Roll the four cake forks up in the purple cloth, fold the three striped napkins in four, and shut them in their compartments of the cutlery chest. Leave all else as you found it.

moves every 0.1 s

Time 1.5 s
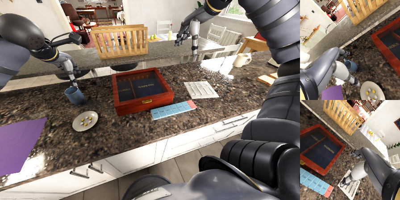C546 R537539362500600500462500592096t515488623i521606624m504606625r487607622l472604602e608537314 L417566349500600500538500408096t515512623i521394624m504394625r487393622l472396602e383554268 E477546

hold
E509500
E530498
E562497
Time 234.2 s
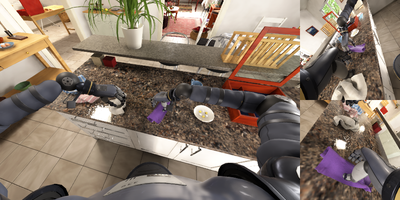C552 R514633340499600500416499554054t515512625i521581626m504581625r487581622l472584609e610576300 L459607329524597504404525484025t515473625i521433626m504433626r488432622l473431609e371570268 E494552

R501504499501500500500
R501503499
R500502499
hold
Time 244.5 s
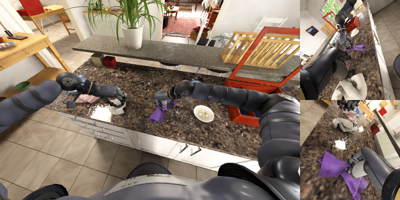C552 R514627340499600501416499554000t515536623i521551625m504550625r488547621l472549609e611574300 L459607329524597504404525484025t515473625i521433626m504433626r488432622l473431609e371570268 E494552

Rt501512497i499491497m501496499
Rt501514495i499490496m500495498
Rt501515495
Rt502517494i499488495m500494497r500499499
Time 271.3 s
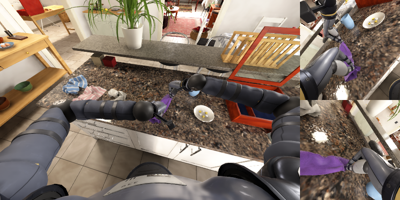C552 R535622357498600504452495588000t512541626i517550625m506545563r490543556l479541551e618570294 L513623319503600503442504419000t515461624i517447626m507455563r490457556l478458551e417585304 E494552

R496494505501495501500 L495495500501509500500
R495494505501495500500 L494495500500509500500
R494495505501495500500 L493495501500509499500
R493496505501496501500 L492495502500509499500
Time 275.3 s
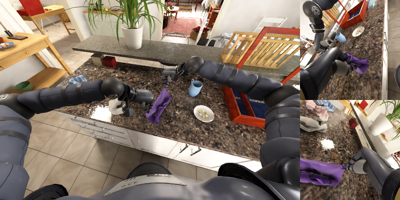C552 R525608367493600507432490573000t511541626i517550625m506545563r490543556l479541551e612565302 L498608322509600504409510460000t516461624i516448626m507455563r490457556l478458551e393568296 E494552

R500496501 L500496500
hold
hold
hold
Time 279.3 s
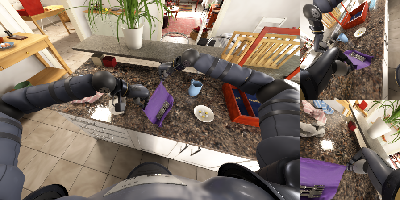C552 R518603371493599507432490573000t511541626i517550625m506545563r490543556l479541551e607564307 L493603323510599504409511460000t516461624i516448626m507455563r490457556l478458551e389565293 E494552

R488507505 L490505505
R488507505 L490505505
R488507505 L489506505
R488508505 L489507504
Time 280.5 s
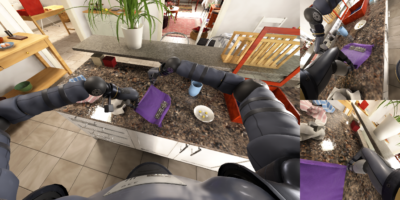C552 R504615377493599507432490573000t511541626i517550625m506545563r490543556l479541551e593570314 L480612329510599504409511460000t516461624i516448626m507455563r490457556l478458551e381568285 E494552

R489509503 L492509503
R490510503 L491509503
R490511503 L491509503
R490511502 L492510502
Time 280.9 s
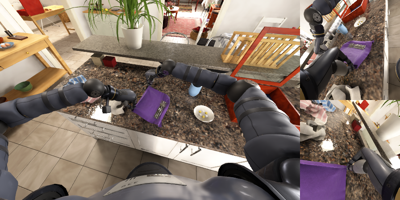C552 R499620379493599507432490573000t511541626i517550625m506545563r490543556l479541551e589572316 L476617330510599504409511460000t516461624i516448626m507455563r490457556l478458551e380569282 E494552

R490511501 L492510501
R490511502 L492510501
R490511502 L493511501
R490511502 L494511501
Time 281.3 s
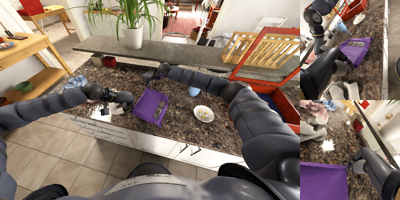C552 R495624380493599507432490573000t511541626i517550625m506545563r490543556l479541551e584574317 L473621331510599504409511460000t516461624i516448626m507455563r490457556l478458551e378571280 E494552

R490512501 L494511500
R489511501 L494511500
R488509501 L493511500
R487506501 L493511500
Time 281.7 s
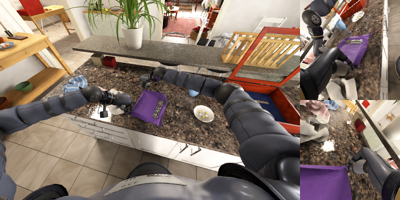C552 R490629380493599507432490573000t511541626i517550625m506545563r490543556l479541551e580577318 L470626331510599504409511459000t516461624i516448626m507455563r490457556l478458551e377572278 E494552

R486505501 L492511499
R486504501 L491509498
R486504500 L491507497
R486504500 L490506496
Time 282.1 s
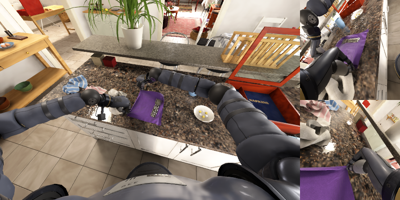C552 R484631381493599507432490573000t511541626i517550625m506545563r490543556l479541551e574578319 L467630330510599504409511459000t516461624i516448626m507455563r490457556l478458551e376573275 E494552

R485503500 L490506496
R488502500 L492505497
R492502500 L494503498
R497501500 L497501498
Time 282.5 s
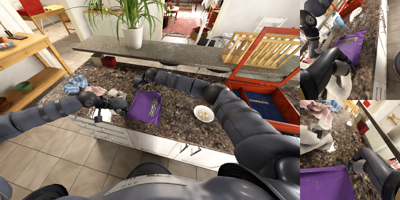C552 R479632381493599507432490573000t511541626i517550625m506545563r490543556l479541551e569579320 L463632329510599504409511459000t516461624i516448626m507455563r490457556l478458551e374573272 E494552

R499500500
L500500500
hold
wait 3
R500501500 L500501500
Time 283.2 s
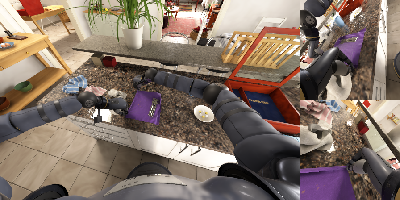C552 R479632381493599507432490573000t511541626i517550625m506545563r490543556l479541551e569580320 L463632329510599504409511460000t516461624i516448626m507455563r490457556l478458551e374573271 E494552

R499503500 L499503500
R498504500 L499504500499500500500
R498503501 L498504501
hold
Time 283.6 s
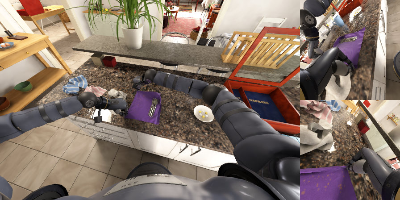C552 R478633381493599507432490573000t511541626i517550625m506545563r490543556l479541551e568580320 L463633329510599504409510459000t516461624i516448626m507455563r490457556l478458551e374574272 E494552

R500501500
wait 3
Rt507534485
Rt506523491i504480490m500500502r500499502l500500501 Lt502481492i504519491m500500502r500501502l500501501
Rt504503497i500500498m500499506r500499504l501497503 Lt500498498i501501498m500501506r500501503l501502505
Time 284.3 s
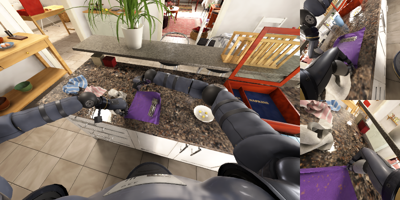C552 R478633381493599507432490573000t511541626i517550625m506545563r490543556l478541551e568580320 L463634329510599504409510459000t516461624i516448626m507455563r490457556l478458551e374574272 E494552

Rt503488499i498515500m500497509r500497507l500499505 Lt499511500i499488500m500503509r500502508l501503506
Rt504486499i498517500m500499508r500498508l500499504 Lt499513500i499486499m500502506r500501505l501502507
Rt504485499i498518500m500500505l500500503 Lt499514501i498486500m500500502l500501504
Rt501493500i499508501 Lt500506500i499494500m500500502r500500502
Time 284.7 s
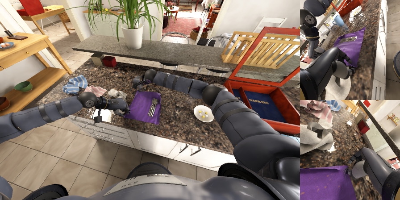C552 R478634381493599507432490573011t515529624i515566625m506543573r490540565l478540556e568580320 L463634329510599504409510459011t515472624i515435625m507457571r490459563l479461558e374574271 E494552

Rt500498500i500501500m500501502l500500502 Lt500501500r500500502l500500501
Rl500500502 Lm500500502
Rt500501500i500498500m500500501 Li500501500m500499502r500500502
Rt500501500
Rl500500501
Ri500499500
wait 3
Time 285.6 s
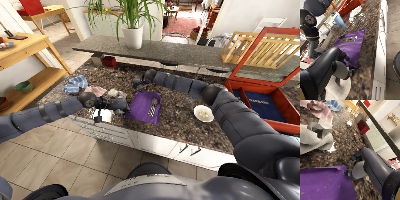C552 R478633381493599507432490573013t515527624i515567625m506543574r490540566l478539560e568580320 L463633329510599504409510459013t515473624i515433625m507457574r490459566l478461559e374574271 E494552

R500492500e501492503 L500496499500500501500
R500483500 L500491499
R503474499499500499500 L500485500e498491501
R507470497 L501481499e498488502
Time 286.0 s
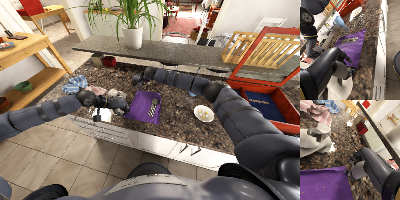C552 R479627381493600507432490573013t515527624i515566625m506543574r490540566l478539560e569576321 L463630329509600504409510459013t515473624i515433625m507457574r490459566l478461559e373572272 E494552

R516474494499502499500 L502479499e498491501
R527483491499503499500 L503480499e499494501
R532490490499504499500 L507482498e500494503
R534492489498504499500 L512484497
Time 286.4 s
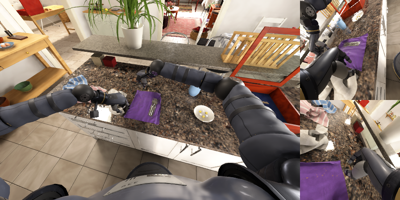C552 R489619377495600506435492576012t515527624i515566625m506543574r490540566l478539560e579572320 L464621328509600504409510459013t515473624i515433625m507457574r490459566l478461559e373568273 E494552

R534493489498503499500 L515487495
R533493489498503499500 L516489494501501500500
R533494489498503499500 L516490494
R533494489498503499500 L517490494500500500500
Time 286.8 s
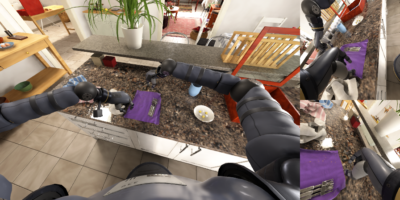C552 R503616372496600504439495579012t515527624i515566625m506543574r490540566l478539560e592570315 L471616326509600504409510460013t515473624i515433625m507457574r490459566l478461559e375567276 E494552

R534494489498504499500 L517490495
R534493489499504498500 L517490495
R534493489499503498500e527490484 L517490494
R533493489498503499500 L517490494
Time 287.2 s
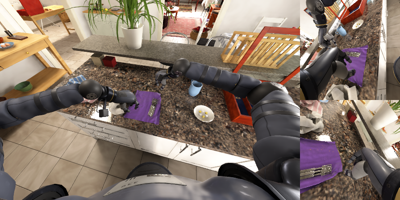C552 R518613367499600503443497582012t515527624i515566625m506543574r490540566l478539560e604567308 L478612324509600504409510460013t515473624i515433625m507457574r490459566l478461559e378567281 E494552

R533493489498503499500 L517490494
R532494489498503499500 L516491495
R526495491498503499500 L513493495
R519496494499502499500 L509495496
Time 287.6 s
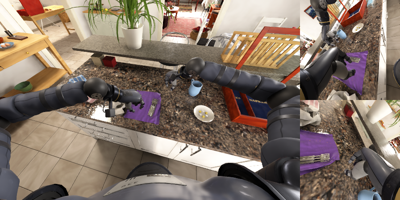C552 R531610363500600500447500585012t515527624i515566625m506543574r490540566l478539560e613565300 L485608321509600504409510460013t515473624i515433625m507457574r490459566l478461559e382566286 E494552

R509498497 L504497498
L501498500
R500500500
L500500500
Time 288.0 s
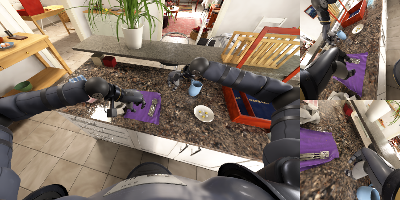C552 R534610362500600500448500585012t515527624i515566625m506543574r490540566l478539560e615564299 L486607321509600504409510460013t515473624i515433625m507457574r490459566l478461559e383566287 E494552

hold
R500500500
R498501501500502500500t500503499i500497499 L502501500500501500500t500497499i500503499
R496502501500505500500t501511497i502488497m500500498r500500498l501500498 L505503499500504501500t501489497i501511497m500500498r500500498l500500499
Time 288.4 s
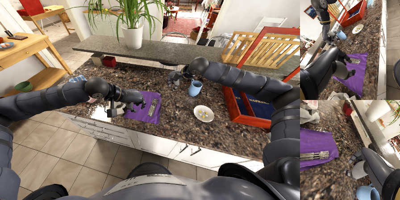C552 R534610362500600500449500586012t515528624i515566625m506543574r490540566l478539560e615564299 L486607321509600504409510460012t515472624i515434625m507457574r490459566l478461559e383566287 E494552

R493504502500509500500t500504499i500495499m499500500r499500500l501500500 L510506499500508501500t501495499i501505499m499500500r500501500l501500500
R490506503500513500500t501512497i502488497m500500498r500500498l501500498 L515508499500511502500t501488497i502511497m500500498r500500498l501499498
R488508503500515500500t500495502i499506502m500500501r500500501l500500501 L518510498499513502500t499506502i499494502m500500501r500500501l500500501
R487508503501515500500t500503500i500497500m500500499r500501500l500499500 L518510498499513502500m500500501r500500501l500500501
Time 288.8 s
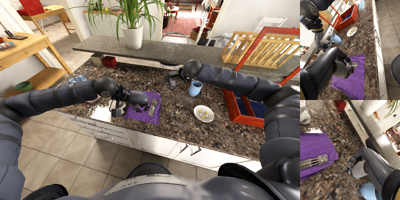C552 R530612363500600500464500593000t516537622i517556623m506543573r490540564l479539558e611567303 L492611320507600502403507475000t516463622i517443623m506457573r490459564l479461558e389568293 E494552

R487507503501515500500t499492502i498508502m500500502r500500502l500500501e484504513 L517509498500513502500e518500515
R488507503500515500500l500500501 L517509497500513502500t500504501
R488507504500516500500 L518509497500513501500
R487507503500516500500 L518510498500513501500
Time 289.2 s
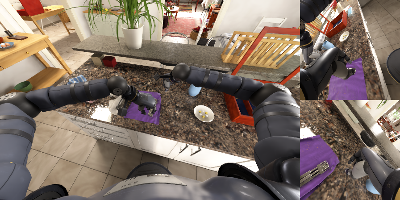C552 R525615365500600500487500599008t515530624i515563625m506543575r490540566l479539560e603569308 L500615319504600501400504494011t515472624i515435625m506457574r490460566l479461560e397569299 E494552

R487507503501515500500 L518510498500513502500
R488507503501515500500 L518510498500513502500
R489509503500514499500 L515512498500511502500
R491512503500513499500 L510516498500508501500
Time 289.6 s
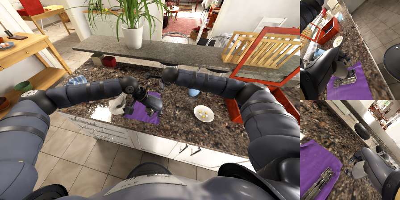C552 R519619366500600501510499600009t515529624i515563625m506543575r490540566l479539560e594573313 L507620318501600500401501513011t515472625i515435625m506457574r490460566l479461560e406572304 E494552

R493516501500509500500 L506518499500505500500
R496519500 L503519500
R499518500e498506499 L502517499500500500500
R500514500e500503499 L501514499
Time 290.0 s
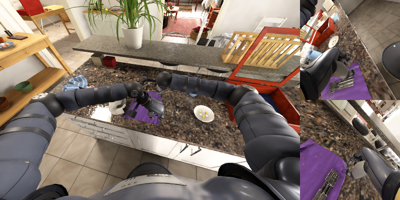C552 R518626367500600501518499598009t515529624i515563625m506543575r490540566l479539560e590576314 L509627318501600500402501518011t515472625i515435625m506457574r490460566l479461560e409576304 E494552

R500508500 L500509499
hold
hold
hold
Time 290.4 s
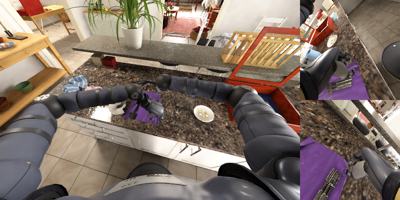C552 R517629367500600501517499598009t515529624i515563625m506543575r490540566l479539560e590577314 L509630318501600500402501517011t515472625i515435625m506457574r490460566l479461560e409577303 E494552

hold
R500501500 L500501500
R500502500 L500502501
R500504499 L500503501
R500505499 L500503500
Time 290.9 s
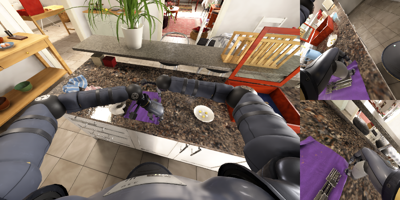C552 R517630367500600501517499598009t515529624i515563625m506543575r490540566l479539560e590578314 L509631318501600500402501517011t515472625i515435625m506457574r490460566l479461560e409578303 E494552

R500506500 L500504500
R500505500 L500505500
R500505499 L500505500
R500505499 L500504500
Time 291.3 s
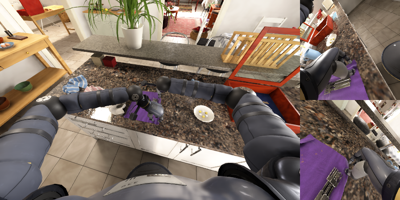C552 R517632367500600501517499598009t515529624i515563625m506543575r490540566l479539560e590579313 L509633318501600500402501517011t515472625i515435625m506457574r490460566l479461560e409579303 E494552

R500505500 L500503500
R500503500 L500502500
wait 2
R500500500
hold
L500500499
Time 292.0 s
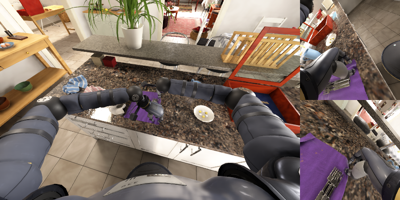C552 R518633367500600501517499598009t515529624i515563625m506543575r490540566l479539560e590579313 L509634318501600500402501517011t515472625i515435625m506457574r490460566l479461560e410579303 E494552

R500502500 L500502499
R500504500 L499503500
R500504500
R500505499i500501500 L500502500
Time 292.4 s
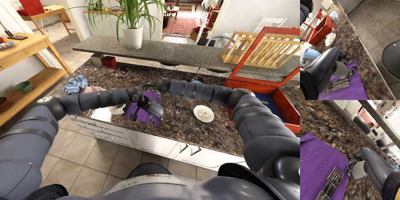C552 R518634367500600501517499598009t515529624i515563625m506543575r490540566l479539560e590580313 L509634318501600500402501517011t515472625i515435625m506457574r490460566l479461560e409580303 E494552

L500503500
R500506500t501500501 L500504500
hold
Rt501506499i501494499m500500498r500500498l500500499
Rt502513496i502487496m500500497r500500497l501500497 L500504501
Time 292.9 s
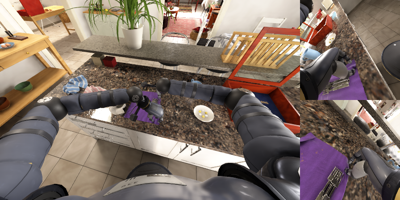C551 R517634367500600501517499598007t514531624i516563625m506543575r490540566l479539560e589580314 L509634318501600500401501517011t514472624i515435625m506457574r490460566l479461560e410580303 E494552

Ri502488497 Li500499500
Rt501505499i500496499m500500497r500500497
Rt500499501i499502501m500500497r500500497l501500497
Rm500500497 Lt500495500i500503500
